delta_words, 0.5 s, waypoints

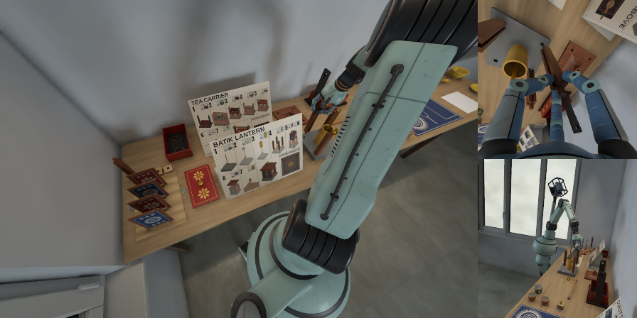R 371 511 607, -10 95 28, -33 -30 90, 19, tips 0 -15 147, 17 8 151, -17 8 151. Base. Head -32 57. Camera 1550, 0 84 54, 100 0 0

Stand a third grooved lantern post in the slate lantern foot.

R right 2 down 17 near 1 tipaway 0 close 14t500504498i489497496m511495496 B500500500 E505497
